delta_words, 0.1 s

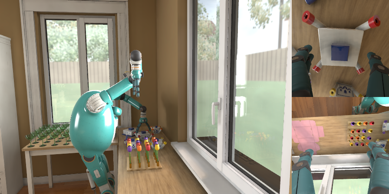R -60 99 1196, 0 100 0, -14 0 99, 126, tips 0 -75 146, 12 74 147, -12 74 147. L -37 564 1978, -1 100 0, 93 1 36, 126, tips 0 75 146, 12 -74 146, -12 -74 147. Base. Camera 656, 0 10 99, 100 2 0

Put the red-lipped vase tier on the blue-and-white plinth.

R right 0 L down 24 tipaway 0 close 3t500494501i500506501m500505501
